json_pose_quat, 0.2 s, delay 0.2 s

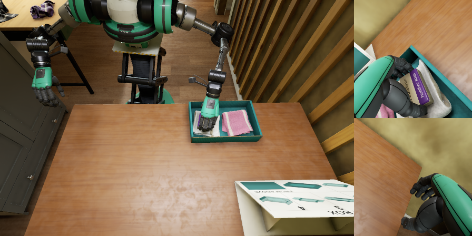R 529 -190 169, 20 15 -97, 94 24 23, 53, tips 15 13 124, 21 81 125, 4 82 125, -13 81 121, -28 83 110. L 470 445 47, 0 -4 -100, -100 6 0, 75, tips 15 -1 124, 21 -91 125, 4 -91 125, -12 -91 122, -28 -89 109. Base. Camera 941 390 774, -54 -8 -84, -15 99 0
{"right": {"position": [0.529, -0.190, 0.169], "rotation": [0.034, 0.606, 0.786, 0.119], "gripper": 0.053, "thumb": [0.015, 0.013, 0.124], "index": [0.021, 0.081, 0.125], "middle": [0.004, 0.082, 0.125], "ring": [-0.013, 0.081, 0.121], "little": [-0.028, 0.083, 0.110]}, "left": {"position": [0.470, 0.445, 0.047], "rotation": [0.016, 0.686, -0.727, 0.013], "gripper": 0.075, "thumb": [0.015, -0.001, 0.124], "index": [0.021, -0.091, 0.125], "middle": [0.004, -0.091, 0.125], "ring": [-0.012, -0.091, 0.122], "little": [-0.028, -0.089, 0.109]}, "base": [0.000, 0.000, 0.000]}

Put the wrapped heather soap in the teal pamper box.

{"right": {"position": [0.529, -0.190, 0.168], "gripper": 0.054, "index": [0.021, 0.080, 0.125], "middle": [0.004, 0.081, 0.125]}, "left": {"position": [0.470, 0.445, 0.041], "gripper": 0.060, "thumb": [0.015, -0.015, 0.125], "index": [0.021, -0.085, 0.126], "middle": [0.004, -0.086, 0.125], "ring": [-0.013, -0.089, 0.122], "little": [-0.028, -0.089, 0.110]}}
